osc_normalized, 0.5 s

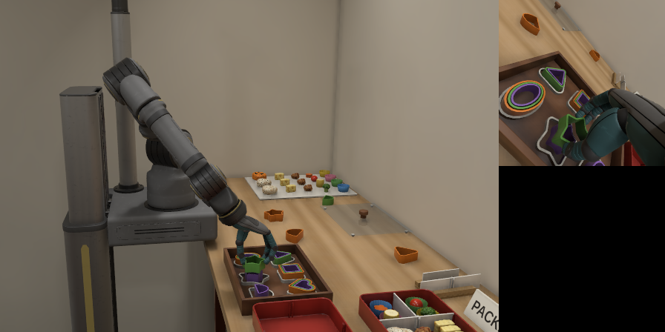R 230 -317 62, 0 0 -100, 100 3 0, 37, tips 11 14 104, 18 63 105, 3 65 105. Base. Camera 9 -1390 547, 18 95 -24, 98 -19 1

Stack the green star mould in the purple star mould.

[0.001, 0.001, -0.070, 0.000, 0.000, 0.012, 0.44, 0.000, 0.000, 0.000, 0.000, 0.000, 0.000, 0.000, 0.000, 0.000, 0.000, 0.000, 0.000]
